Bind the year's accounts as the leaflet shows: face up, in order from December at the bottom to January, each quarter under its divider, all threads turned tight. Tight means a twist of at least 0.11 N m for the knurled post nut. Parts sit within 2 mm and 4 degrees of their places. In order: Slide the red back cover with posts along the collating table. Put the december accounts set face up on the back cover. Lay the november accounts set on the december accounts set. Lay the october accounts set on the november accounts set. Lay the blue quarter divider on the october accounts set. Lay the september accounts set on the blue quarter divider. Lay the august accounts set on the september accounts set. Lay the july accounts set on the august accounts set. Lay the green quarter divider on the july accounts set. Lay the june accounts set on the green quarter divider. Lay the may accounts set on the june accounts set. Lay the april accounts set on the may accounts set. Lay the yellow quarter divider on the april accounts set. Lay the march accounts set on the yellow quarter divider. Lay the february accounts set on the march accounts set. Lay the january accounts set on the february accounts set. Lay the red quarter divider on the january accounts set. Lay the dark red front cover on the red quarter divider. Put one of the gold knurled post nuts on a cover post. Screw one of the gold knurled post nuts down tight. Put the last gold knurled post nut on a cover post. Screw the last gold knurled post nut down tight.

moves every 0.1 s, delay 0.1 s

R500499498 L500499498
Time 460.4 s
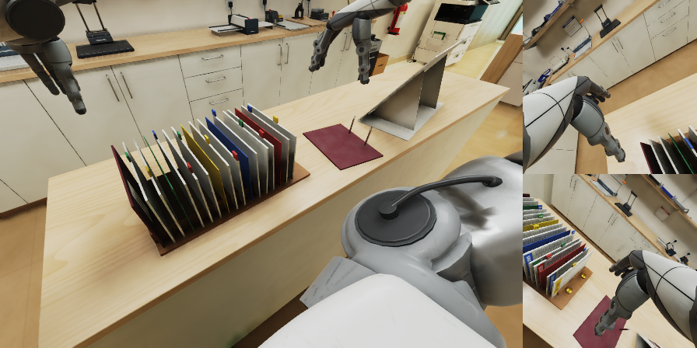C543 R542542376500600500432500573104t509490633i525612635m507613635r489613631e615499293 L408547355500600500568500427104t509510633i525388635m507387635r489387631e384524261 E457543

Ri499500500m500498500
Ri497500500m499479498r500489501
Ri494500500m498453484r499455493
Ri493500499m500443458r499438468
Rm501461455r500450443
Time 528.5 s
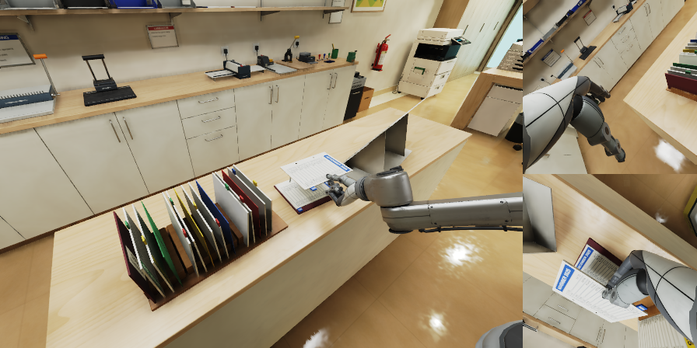C538 R557620392453507588504600494000t518545634i518558635m507549568r489546560e639556299 L356553290500600500525500403104t509510633i525388635m506387635r489387631e346561201 E486538

R500506498t504539477
R501502499t504539477
Rt504539477
Rt504539477
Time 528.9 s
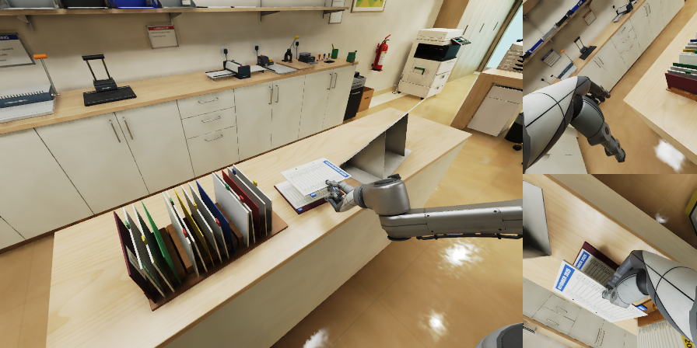C538 R557623391453507588503600494000t518545634i518558635m507549568r489546560e639557299 L356553290500600500525500403104t509510633i525388635m506387635r489387631e347561201 E486538

Rt504539477
Rt504539477
Rt504539477i509458472
Rt504539477
R499499499t504539477
Rt504539477
Rt504539477
Rt504539477
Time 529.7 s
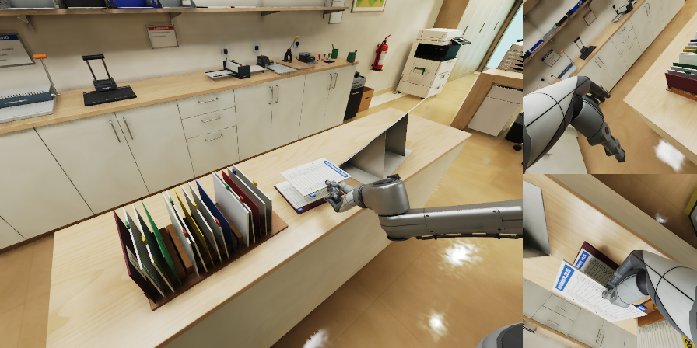C538 R557623391453507588503600494000t518545634i518558635m507549568r489546560e639558299 L356553290500600500525500403104t509510633i525388635m506387635r489387631e347561201 E486538

Rt504539477
R500499500t504539477
R497500505t504539477
R494501511499500500500t504539477
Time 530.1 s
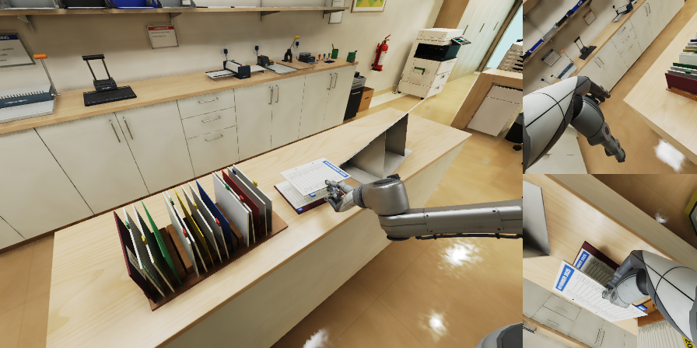C538 R556623392453507588503600494000t518545634i518558635m507549568r489546560e638558300 L356553290500600500525500403104t509510633i525388635m506387635r489387631e347561201 E486538

R493502514498500500500t504539477
R493502513498500499500t504539477
R496502508t504539477
R498503502499500500500t504539477
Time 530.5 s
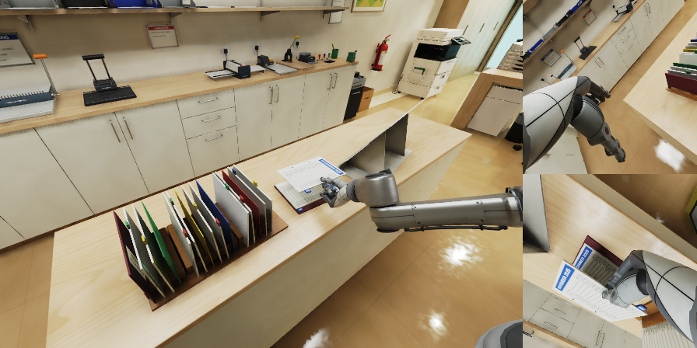C538 R554625398453510588504600491000t518545634i518558635m507549568r489546560e635559305 L356553290500600500525500403104t509510633i525388635m506387635r489387631e347561201 E486538

R501505499t504539477
R501506499499500500500t504539477
R501506499499500499500t504539477
R501505499498500499500t504539477
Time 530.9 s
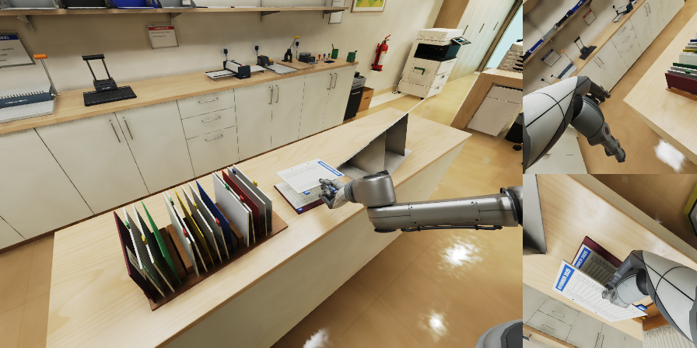C538 R554628398453512587505599490000t518545634i518558635m507549568r489546560e634560306 L356553290500600500525500403104t509510633i525388635m506387635r489387631e347561201 E486538

R500503499t504539478
R499502499t504539478
R499503499t504539478
R500502500t504539478
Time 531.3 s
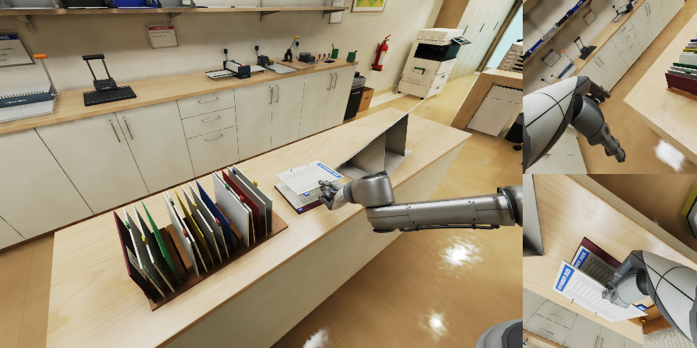C538 R553629398453513587505599488000t518545634i518558635m507549568r489546560e634560306 L356553290500600500525500403104t509510633i525388635m506387635r489387631e347561201 E486538

Rt504539478
R501499499t504539478
R501499499500500499500t504539478
Rt504539478
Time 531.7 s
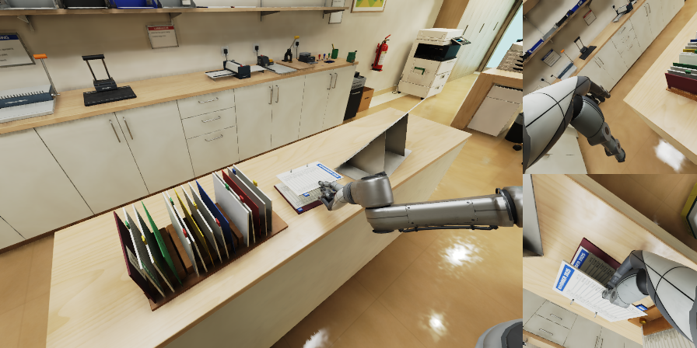C538 R554629398453513587506599488000t518545634i518558635m507549568r489546560e634560306 L356553290500600500525500403104t509510633i525388635m506387635r489387631e347561201 E486538

R500499499500500500500t504539478
Rt504539478
R500500499t502530485i506466481
R501504499498500499500t500511496i502488495
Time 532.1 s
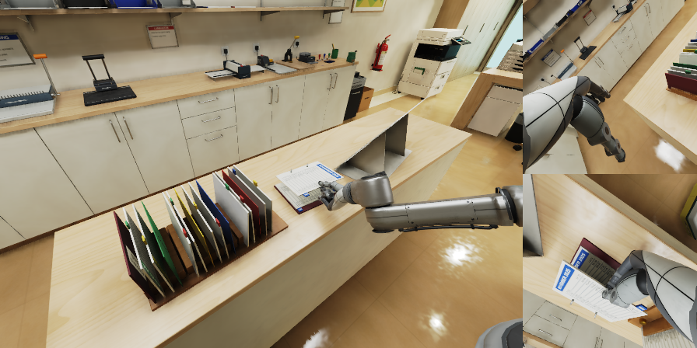C538 R554630398453513587506599488000t518544634i518558635m507549568r489546560e634560307 L356553290500600500525500403104t509510633i525388635m506387635r489387631e347561201 E486538

R501508499496500498500t500500499i500501500
R500510500495500497500t500500499
R500510500495500497500i500501500
R500510500495500497500t500499500
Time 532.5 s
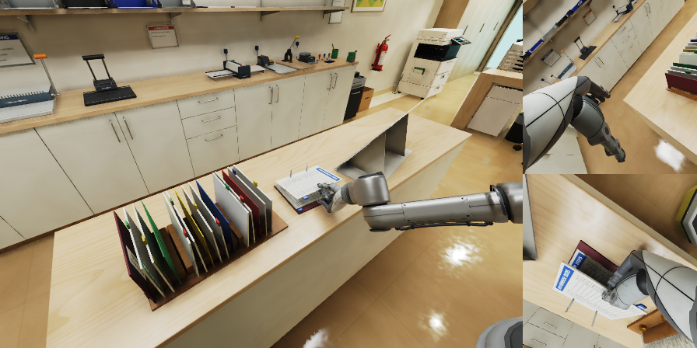C538 R554634398453520586509598482000t517543633i518561636m507549568r489546560e632559309 L356553290500600500525500403104t509510633i525388635m506387635r489387631e347561201 E486538

R501510499494500496500t500498500i500501499
R502508497491500495500t499494501i499504499m500499503r500499503
R503506495488500493500r500499506
R503503493487500492500i499504500m500499507r500499506
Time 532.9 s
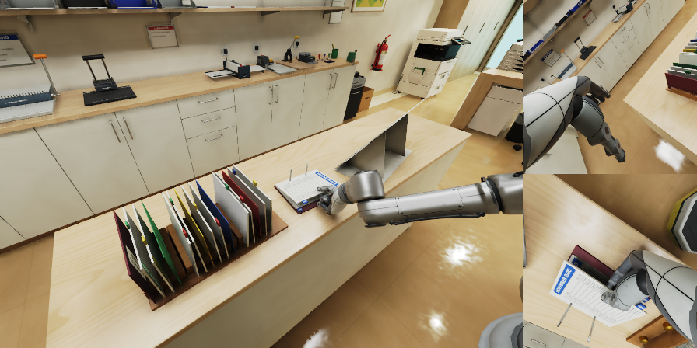C538 R554639397455536582518593468003t516537634i517565635m507548571r489545565e628555314 L356553290500600500525500403104t509510633i525388635m506387635r489387631e347561201 E486538

R504501491487500493500t500499500i499502500m500499504r500499506
R505499490491500495500i499501500m500498505r500499505
R506498489m500499504r500499504
R507497487i500498500m500499504r500499502
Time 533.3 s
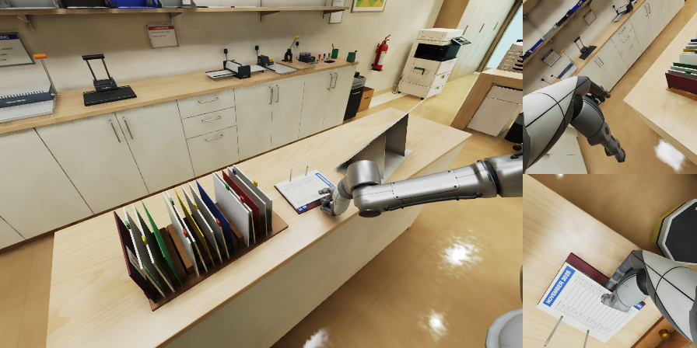C538 R556639393458547578523588459003t516537634i517567635m507546576r489544570e627549315 L356553290500600500525500403104t509510633i525388635m506387635r489387631e347561201 E486538

R508495486
R505495490m500501502
Ri500499500
Rm500501501
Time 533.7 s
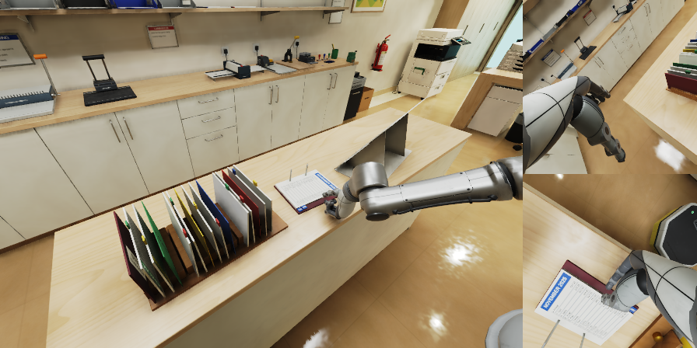C538 R558638390458547578523588459002t516537634i517565635m507547579r489543571e629548313 L356553290500600500525500403104t509510633i525388635m506387635r489387631e347561201 E486538

hold
hold
R501499499
hold
R502499499
